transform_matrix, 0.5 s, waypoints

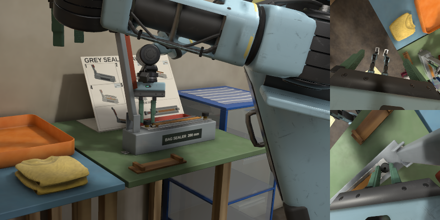R 395 -410 102, -6 21 -98, 96 28 0, 25. L 495 20 380, 0 0 -100, 0 -100 0, 110. Base. Camera 177 869 441, 12 -97 -23, -99 -13 4
right matrix: -0.272 0.961 -0.059 0.395 0.937 0.278 0.213 -0.410 0.221 0.002 -0.975 0.102; gripper: 0.025
left matrix: 1.000 0.000 0.001 0.495 0.000 -1.000 0.001 0.020 0.001 -0.001 -1.000 0.380; gripper: 0.110
base: 0.000 0.000 0.000

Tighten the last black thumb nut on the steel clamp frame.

right matrix: 0.487 0.866 0.113 0.394 0.844 -0.500 0.195 -0.410 0.225 0.001 -0.974 0.102; gripper: 0.018
left matrix: 1.000 0.000 0.000 0.496 0.000 -1.000 -0.001 0.020 0.000 0.001 -1.000 0.380
base: 0.000 0.000 0.001
